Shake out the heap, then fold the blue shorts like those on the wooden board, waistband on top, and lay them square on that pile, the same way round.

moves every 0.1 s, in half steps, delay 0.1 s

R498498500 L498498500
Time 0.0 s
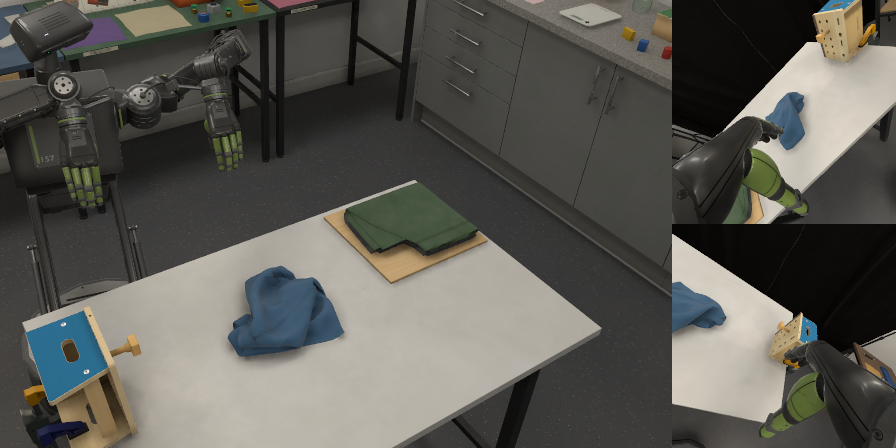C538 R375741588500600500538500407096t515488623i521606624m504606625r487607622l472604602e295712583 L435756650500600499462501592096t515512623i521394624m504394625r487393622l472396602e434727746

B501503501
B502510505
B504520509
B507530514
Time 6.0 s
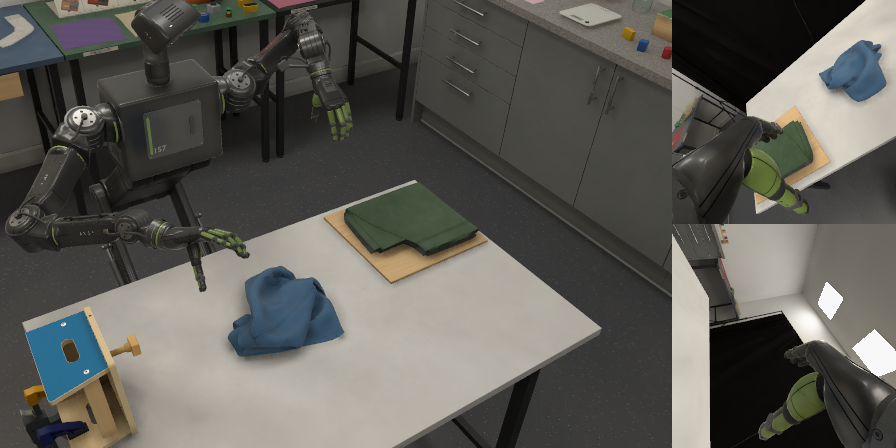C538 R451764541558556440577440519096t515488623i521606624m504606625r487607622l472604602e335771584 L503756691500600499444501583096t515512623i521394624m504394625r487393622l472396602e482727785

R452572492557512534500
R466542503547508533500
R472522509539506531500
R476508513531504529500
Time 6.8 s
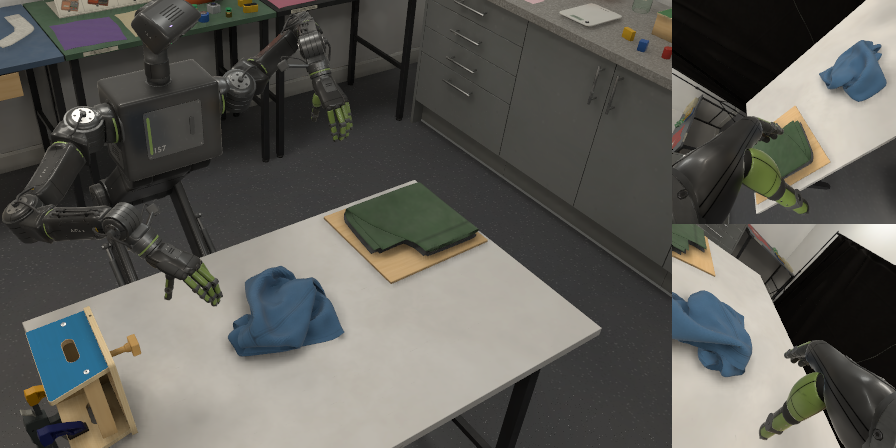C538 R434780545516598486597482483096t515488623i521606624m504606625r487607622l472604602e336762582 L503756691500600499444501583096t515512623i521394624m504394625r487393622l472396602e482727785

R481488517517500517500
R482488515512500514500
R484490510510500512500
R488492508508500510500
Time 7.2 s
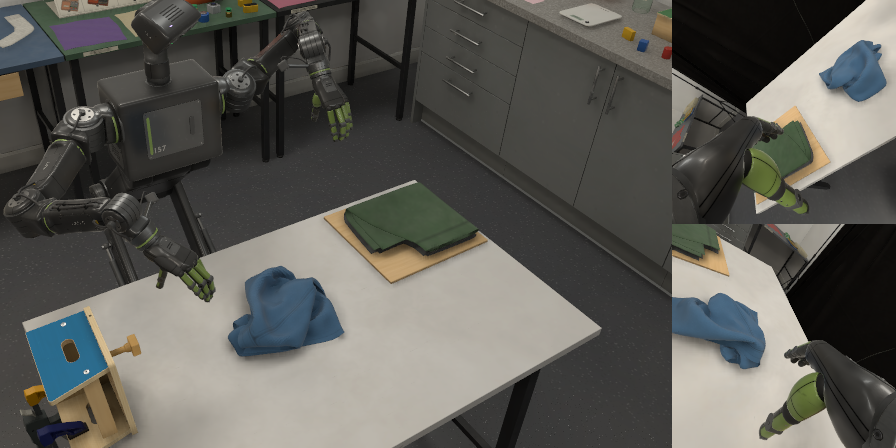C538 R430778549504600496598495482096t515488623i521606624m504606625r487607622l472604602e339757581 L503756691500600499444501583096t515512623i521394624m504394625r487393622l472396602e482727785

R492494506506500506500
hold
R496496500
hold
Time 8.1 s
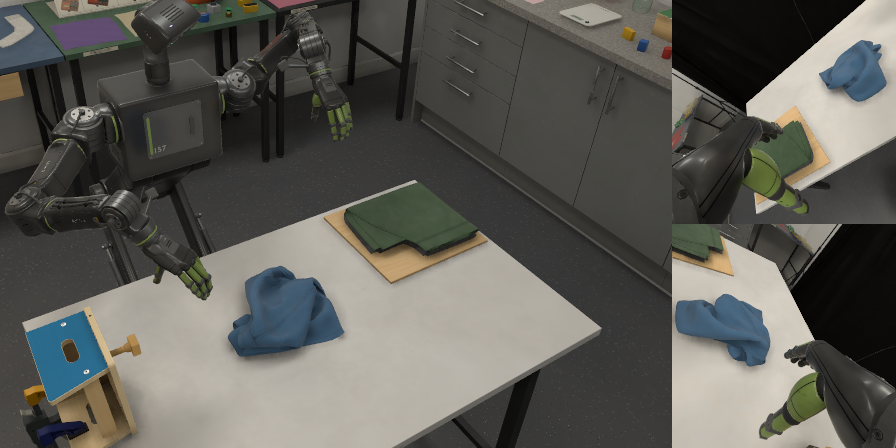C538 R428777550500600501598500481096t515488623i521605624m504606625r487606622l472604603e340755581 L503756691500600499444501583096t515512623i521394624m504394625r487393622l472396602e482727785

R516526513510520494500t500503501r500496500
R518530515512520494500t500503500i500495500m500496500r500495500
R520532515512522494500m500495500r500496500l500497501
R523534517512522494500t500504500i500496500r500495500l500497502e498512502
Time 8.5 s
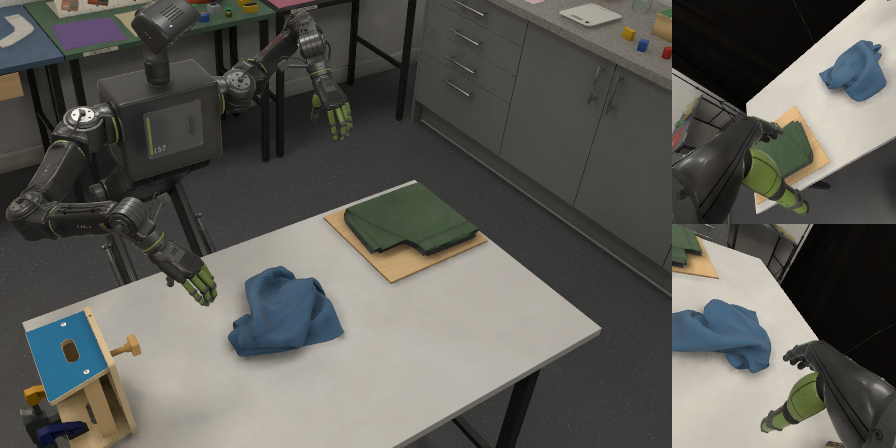C538 R433784553506599509594498465089t515495625i521598626m504601626r488599622l472601604e339759581 L503756691500600499444501583096t515512623i521394624m504394625r487393622l472396602e482727785

R525536519512520494500t500503500i500496500m500496500r500495500l500498501
R525538519510520494500t500503500i500496500m500495500r500495500l501494503
R527540519510520492500t500503500i500496500r500495500
R525538519512520492500t500503500i500496500m500495500r500495500l500492503
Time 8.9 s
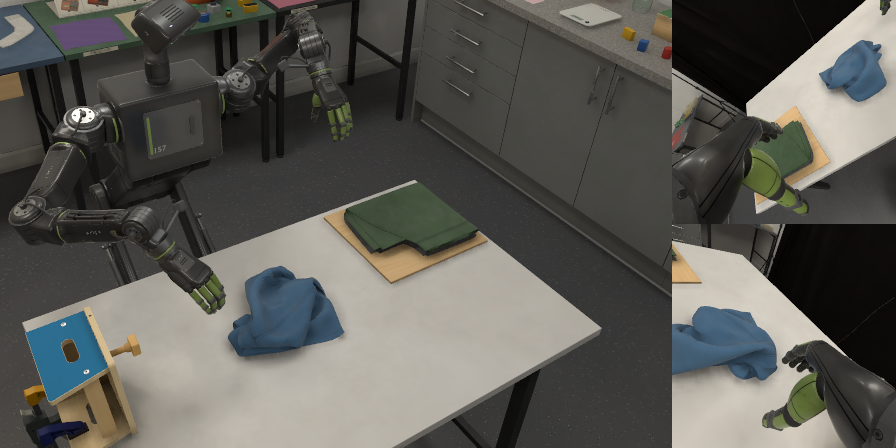C538 R439792558512598516586497450079t515500625i521593626m504594625r488593622l472595607e340763582 L503756691500600499444501583096t515512623i521394624m504394625r487393622l472396602e482727785

R523538519512520494500t500503500i500496500m500495500r500495500l500496501
R523536517512520494500t500509500i500496500m500495500r500495500l500496501
R521532517510520494500i500496500m500495500r500495500l500496500
R518530515510522494500t500509500i500496500m500495500r500495500l500494500
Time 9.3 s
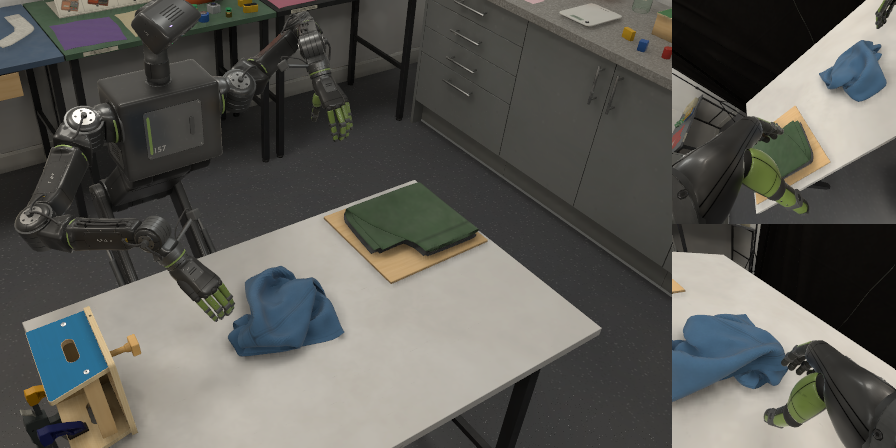C538 R445801562520595522577498437067t515506625i521588626m504588625r488587622l473589609e341768583 L503756691500600499444501583096t515512623i521394624m504394625r487393622l472396602e482727785

R516526513512522494500t500502500i500496500m500495500r500495500
R512520510510518494500t500502500i500495500m500495500
R504510504i500499500m500499500
Rt500510499i500495500m500498500
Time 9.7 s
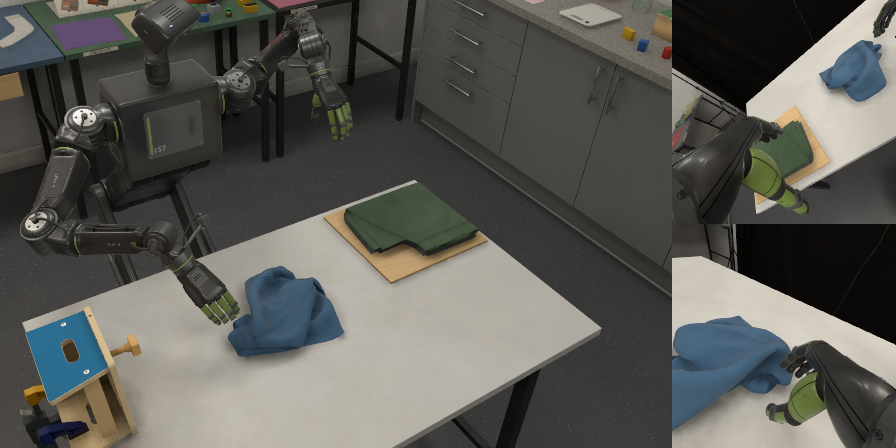C538 R448806565528593525567500426056t515511625i521582626m504582626r488581622l473583609e343773584 L503756691500600499444501583096t515512623i521394624m504394625r487393622l472396602e482727785

R498498500500500500500t500499500i500499500m500499500
Rt500509498i500493499m500495499
R500502504t500497500i500501500m500499500
R498516512i500501500
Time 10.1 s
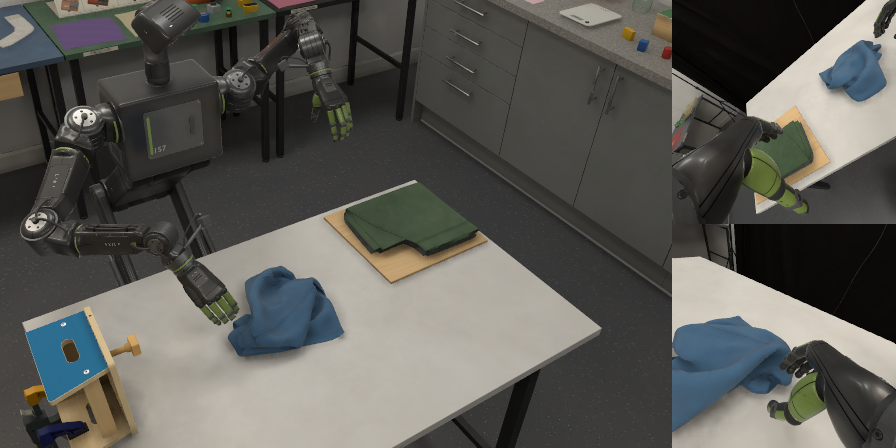C538 R448806565528593525567500426046t515517624i521578625m504579625r488581622l473583609e343773584 L503756691500600499444501583096t515512623i521394624m504394625r487393622l472396602e482727785

R499528520
R501530520
R505530516
R508532512
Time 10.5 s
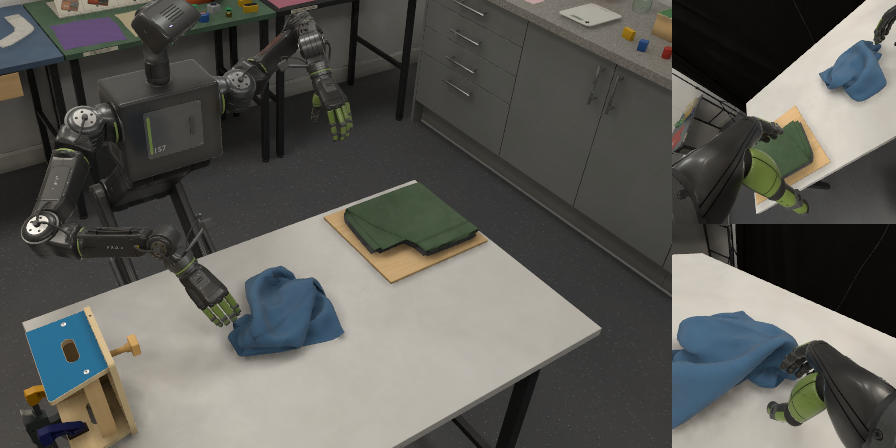C538 R449812569528593525567500426052t515513624i521580625m504580626r488581622l473583609e342776585 L503756691500600499444501583096t515512623i521394624m504394625r487393622l472396602e482727785

R512530508
R512530506
R510528504
R508520502
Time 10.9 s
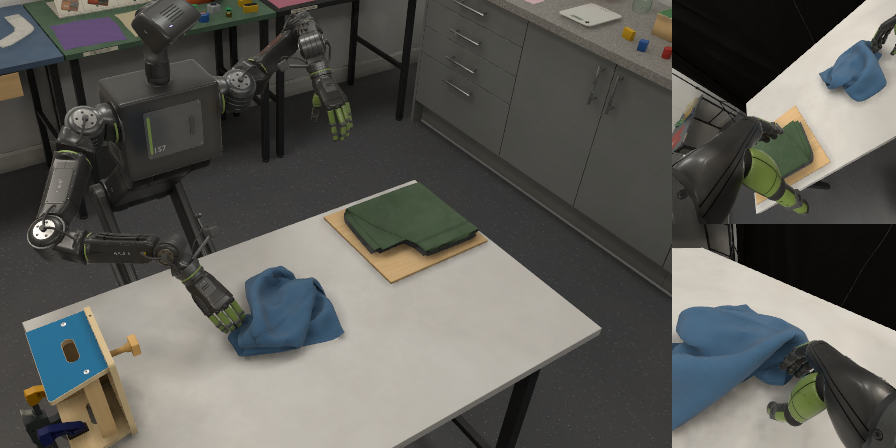C538 R452819571527593525568500426052t515513624i521580625m504580626r488581622l473583609e345779587 L503756691500600499444501583096t515512623i521394624m504394625r487393622l472396602e482727785

R506512500e506500500
R502506500
R500502500
Rt500502500i500498500m500498500r500498500l500497500
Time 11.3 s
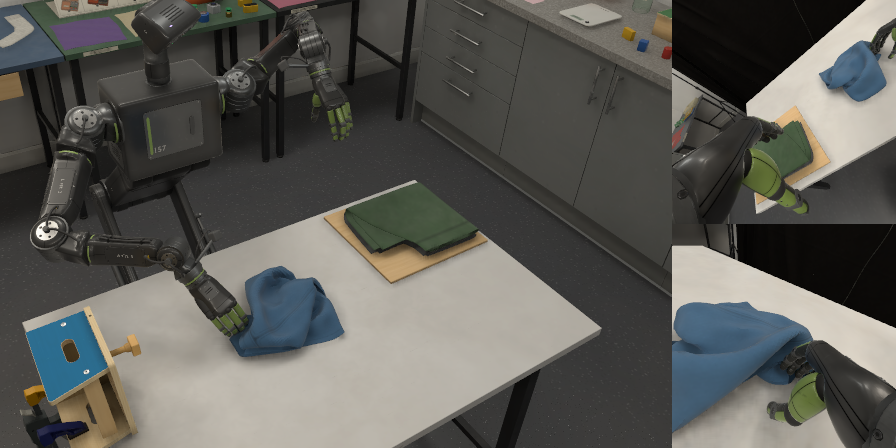C538 R453822571528593525567500426052t515513624i521580625m504580625r488581622l473583609e346780587 L503756691500600499444501583096t515512623i521394624m504394625r487393622l472396602e482727785

Rt500505500m500499500r500494500l500493500
Rt500501500i500499500m500499500r500497500l500498500
R500498498t500506500i500497500m500498500r500494500l500495500
Rt500502500i500498500r500498500l500499500
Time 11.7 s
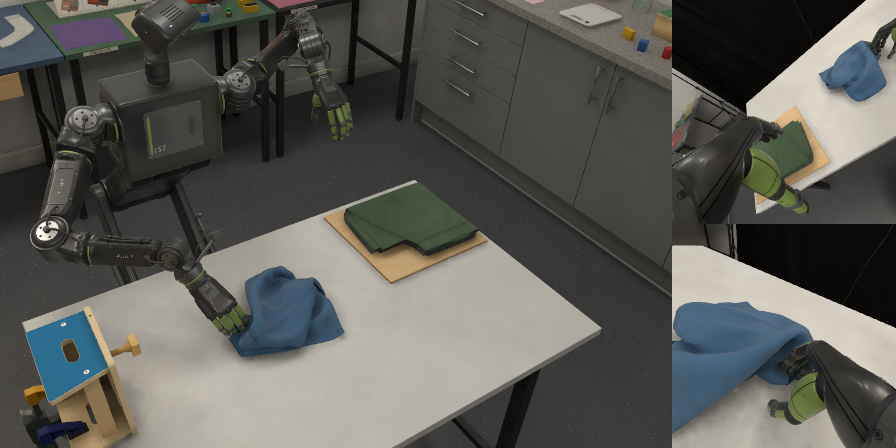C538 R453822571528593525567500426048t515516625i521579625m504579625r488577622l472579609e346780587 L503756691500600499444501583096t515512623i521394624m504394625r487393622l472396602e482727785

Rt500504500i500498500r500497500l500496500
Rt500501500m500499500
R500500498t500503500i500495500m500495500r500498500
Rt500503500i500498500m500499500r500498500l500498500
Rt501514497i500493499m500496499r500497500l500498500
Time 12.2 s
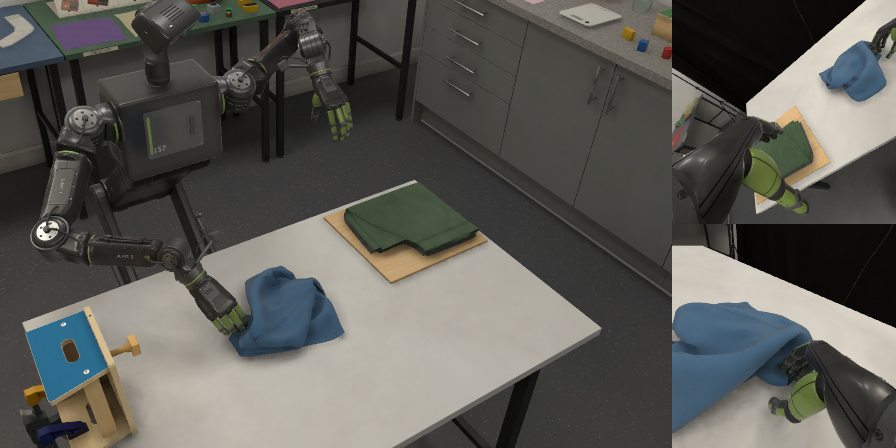C538 R453822570528593525567500426041t515520625i521576625m504576625r488573622l472575609e346780587 L503756691500600499444501583096t515512623i521394624m504394625r487393622l472396602e482727785

R500498500t500501500i500499500m500499500l500498500
Rt500507498i500495499m500496499r500496500l500496500
R500498498t499497501i500498500m500496500r500499500l500499500
Rt500505499i500497500m500499500r500498500l500498500
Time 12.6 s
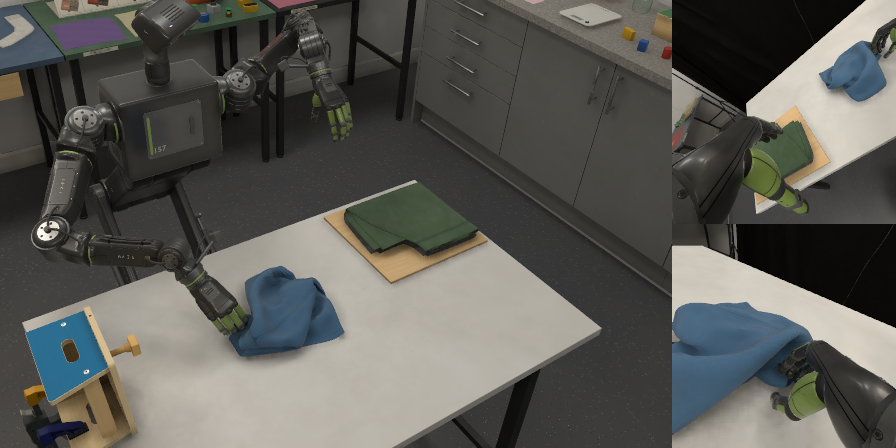C538 R453822570528593525567500426031t516527624i521571625m504573625r488570622l472572609e347780587 L503756691500600499444501583096t515512623i521394624m504394625r487393622l472396602e482727785

Rt499496501i500501501m500500501r500501500l500501500
Rt500503500i500499500m500499500r500497500l500497500
Rt500497501i501500500m500499500r500499500l500499500
Rt500501501i500497500m500495500r500498500l500498500
Rt500504499i500497500m500498500r500498500l500497500
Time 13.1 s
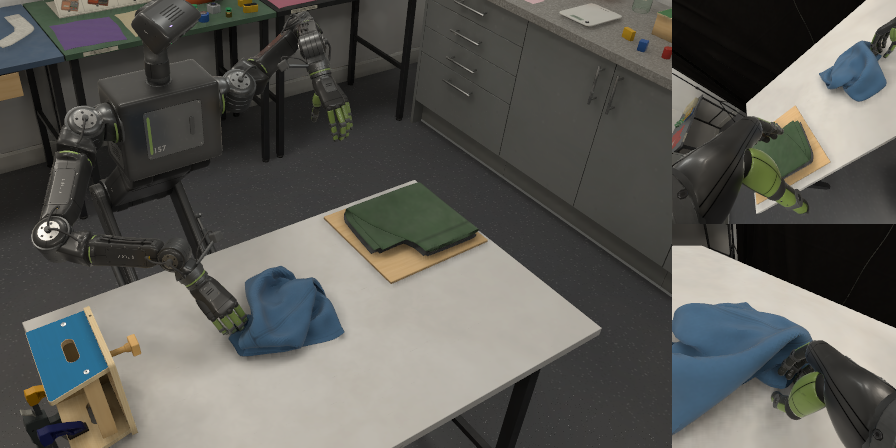C538 R454822570528593525567500426027t515528624i521569625m504571625r488567622l472569609e347780587 L503756691500600499444501583096t515512623i521394624m504394625r487393622l472396602e482727785

R498500498t500501500i500499500r500499500l500499500
Rt500505499i500498500m500499500r500496500l500496500
Rt500498501i500499500r500499500l501499500
R500498500t500501500i500497500m500495500r500498500l501499500
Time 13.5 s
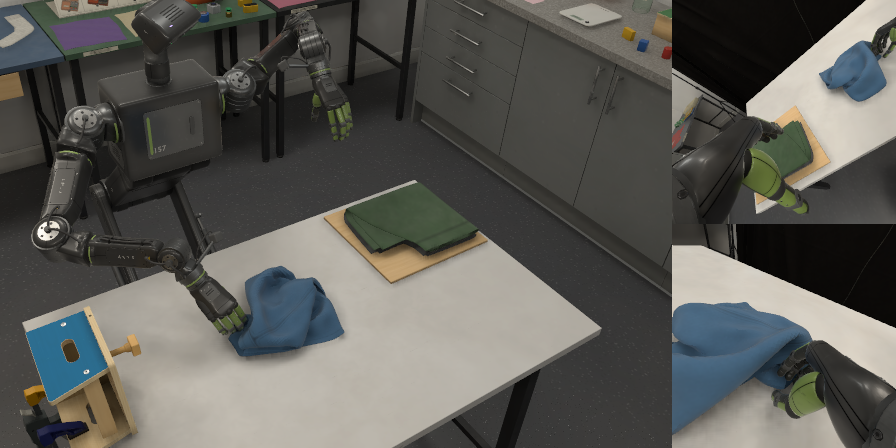C538 R454822570528593525567500426022t515531624i521566625m504568625r488564622l472566609e347780587 L503756691500600499444501583096t515512623i521394624m504394625r487393622l472396602e482727785

Rt500503499m500498499r500498500l500498500
Rt501515496i500492498m500496499r500497500l500497500
Rt500499500i500499500m500499500
Rt500504499i500497499m500497500r500497500l500497500
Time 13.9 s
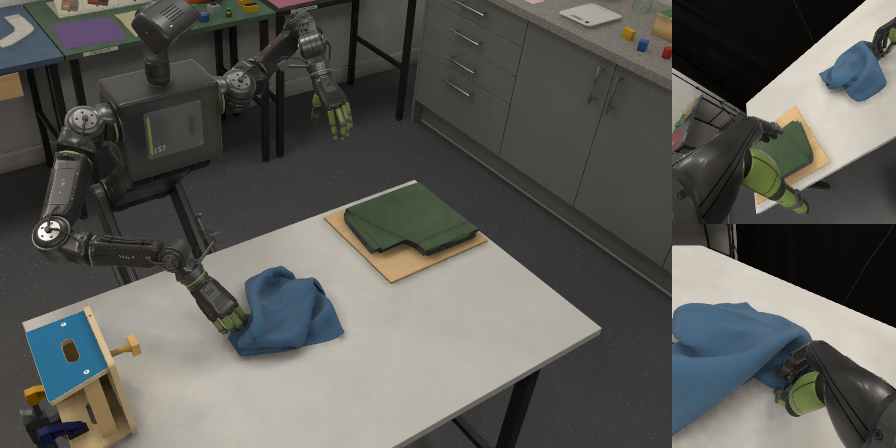C538 R454822570528593525567500426010t516538622i521560624m504565625r488562622l472564609e347780587 L503756691500600499444501583096t515512623i521394624m504394625r487393622l472396602e482727785

R498498498t499495502i500500501m500496500r500499500l500499500
Rt500501500i500499500m500499499r500498500l500498500
Rt499496502i500502501m500499500r500501500l500501500
Rt500504499i500498500m500498500r500497500l500497500
Rt500498501i500501501m500500501r499500500l500499500
Rt500504499i500498500m500499500r500497500l500497500
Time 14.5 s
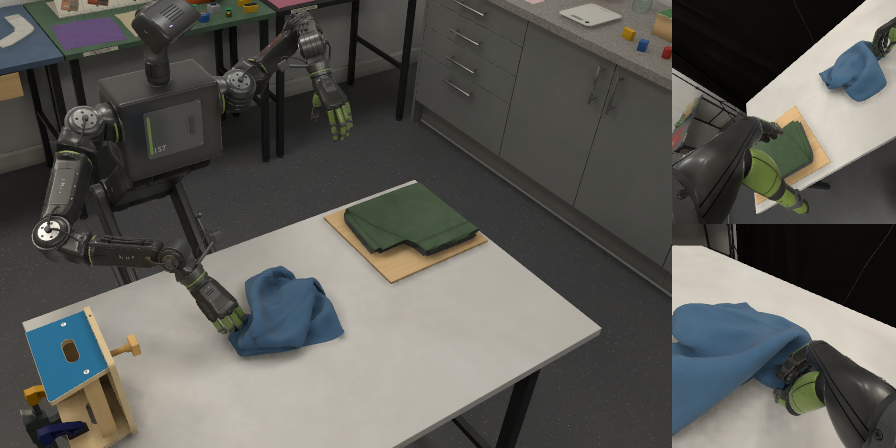C538 R454822570528593525567500426011t515536624i521560625m504562625r488559622l472561609e347780587 L503756691500600499444501583096t515512623i521394624m504394625r487393622l472396602e482727785

Rt500498501m500499500r500499500l500499500
Rt500505499i500496499m500498499r500497500l500498500
Rt500498501i500499500m500499500r500501500l501500500
Rt500505498i500497499m500498499r500498500l500498500
Rt500498500i500500501m500499500r500501500l500500501
Rt500504499i500498500r500498500l500498500
Rt501512497i500494498m500497499
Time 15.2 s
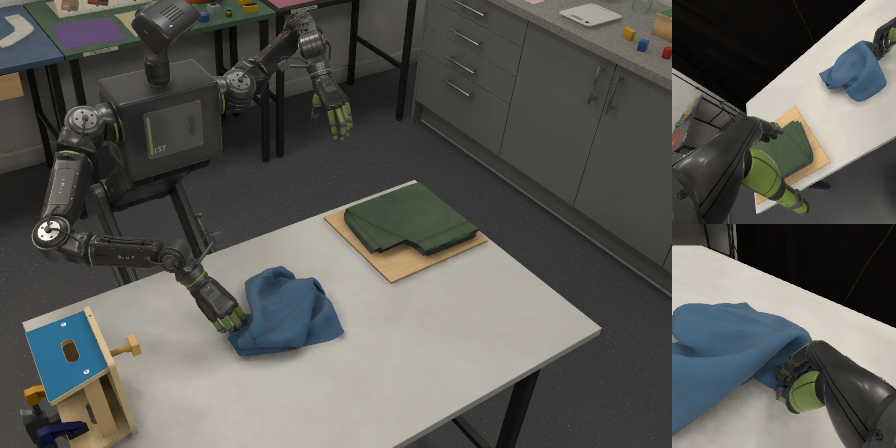C538 R454822570528593525567500426006t515538623i521557625m504561625r488556622l472558609e347780587 L503756691500600499444501583096t515512623i521394624m504394625r487393622l472396602e482727785

Rt502521492i499489495m500494498r500498500
Rt500495502i500502501m500499501r500501500l500502500
Rt501498501i500498500m500500501r500498500l500498500
Rt500496503i500498501m500497501r500495500l500495500
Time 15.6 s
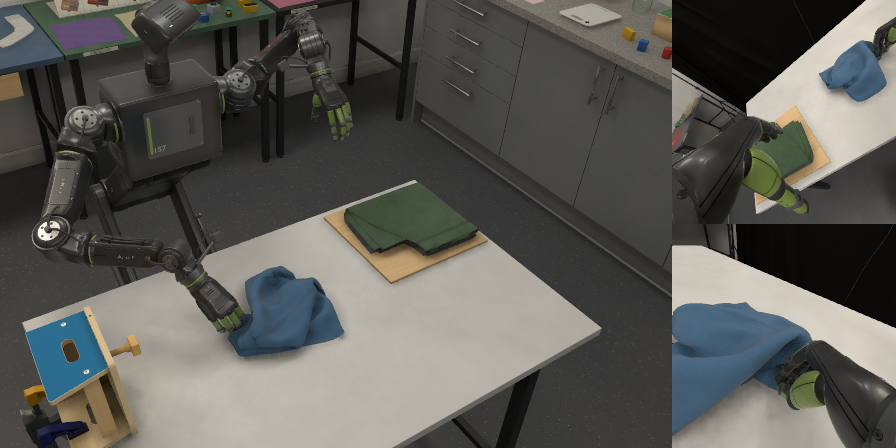C538 R454822570528593525567500426000t515546621i521555625m504557624r487555622l472557609e347780587 L503756691500600499444501583096t515512623i521394624m504394625r487393622l472396602e482727785

Ri500496500m500495500l500495500
Rt500501501i500496500m500495500r500494500l500495500
Rt500504500i500495499m500495500r500495500l500496500
Rt500505500i500495499m500495500r500497500
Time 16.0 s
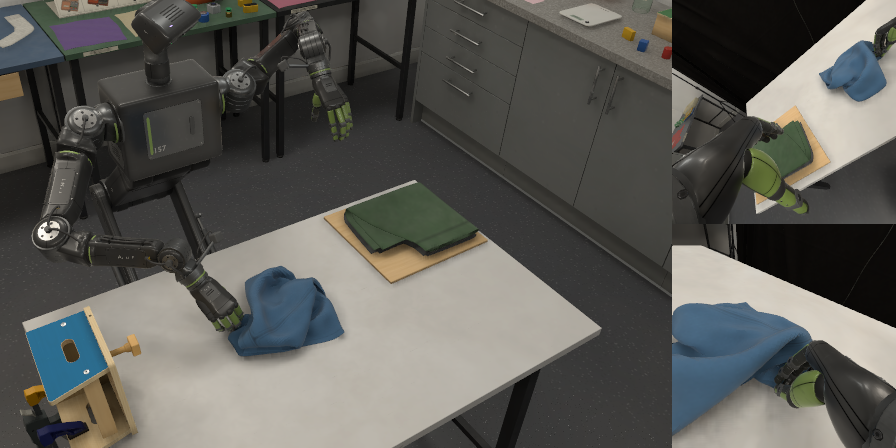C538 R454822570528593525567500426000t515541624i521553626m504554625r487551622l472553609e347780587 L503756691500600499444501583096t515512623i521394624m504394625r487393622l472396602e482727785

Rt500505500i500494499m500495500
Rt501508497i499495498m500498499
Rt502520492i498488496m500495497
Rt504534485i498482492m501490495
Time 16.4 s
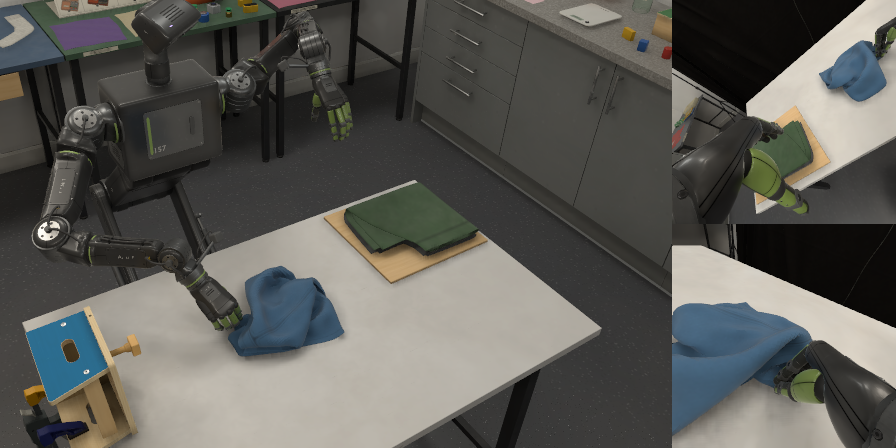C538 R454822570528593525567500426000t514542626i522550626m504549626r487547622l472549609e347780587 L503756691500600499444501583096t515512623i521394624m504394625r487393622l472396602e482727785

Rt505536483i498481491m501489495
Rt506534484
hold
hold
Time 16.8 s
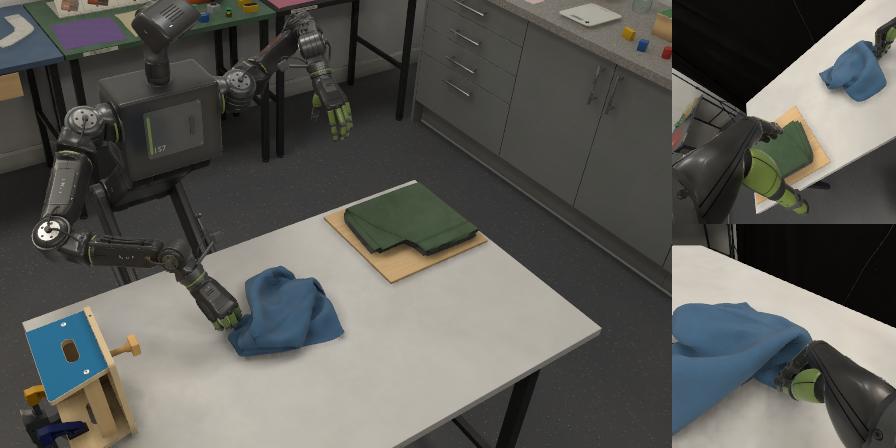C538 R454822570528593525567500426000t512547624i521550626m502548625r487547622l472549609e347780587 L503756691500600499444501583096t515512623i521394624m504394625r487393622l472396602e482727785

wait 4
Rm503491495
hold
hold
hold
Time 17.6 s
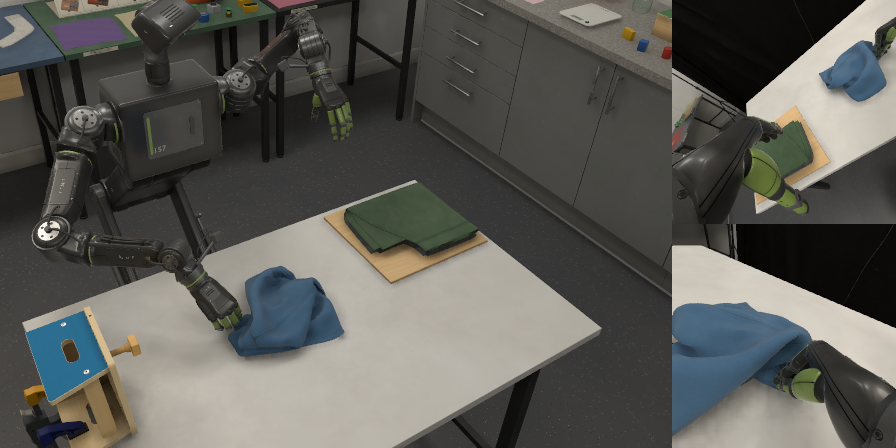C538 R454822570528593525567500426000t514548624i522551626m504549626r487547622l472549609e347780587 L503756691500600499444501583096t515512623i521394624m504394625r487393622l472396602e482727785

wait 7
R498496500i497480491
R496492500498500502500t504526487i497482492m500492495r500501500l500501500
R496488500496500504500t503512495i498490496m500497498r500503500l500503500
R496488500496500506500t502491500i499505500m500509499r500511500l500510500
R496488500496500506500t501493501i499501500m501504500r500505500l500505500
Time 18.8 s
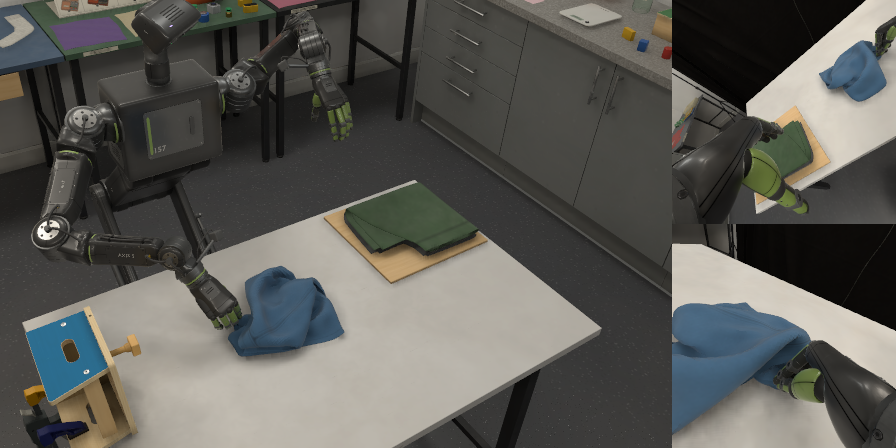C538 R453821570526594523567500426000t514548624i522551626m503549626r487548622l472550609e347779586 L503756691500600499444501583096t515512623i521394624m504394625r487393622l472396602e482727785

R496490502496500504500t501485501i500510500m500513500r500514501l500511500
R496490502496500504500t501492500i500504499m500504500r500504500l500504500
R496492500494500506500t501488500i499511499m500511500r500510499l500510500
R498494500494500506500t500496500i499503500m500503500r500502499l501504500
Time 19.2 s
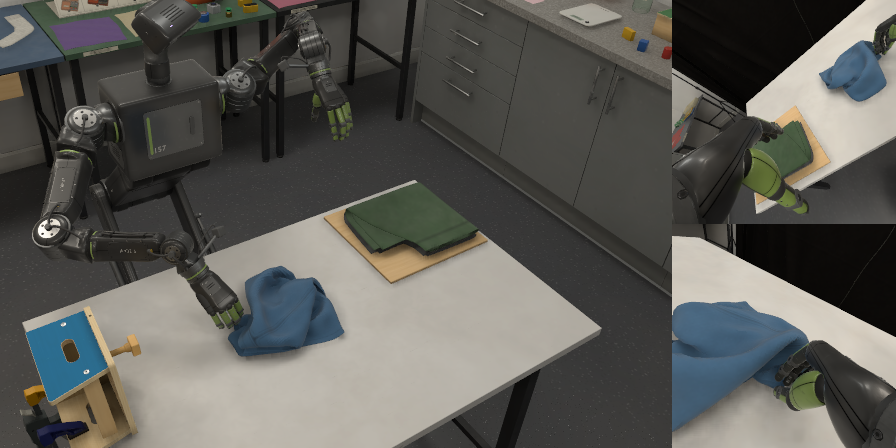C538 R453819570522595521567500426009t515536625i522559626m504559625r487561622l472561609e348778586 L503756691500600499444501583096t515512623i521394624m504394625r487393622l472396602e482727785

R498496502496500506500t500491500i500509500m500509500r500508500l500509500
R498496502496500506500t500495500i500504500m500504500r500504500l500505500
R498496502494500504500t500492500i500508500m500507500r500508500l500508500
R498498502494500504500t500496500i500504500r500504500l500504500
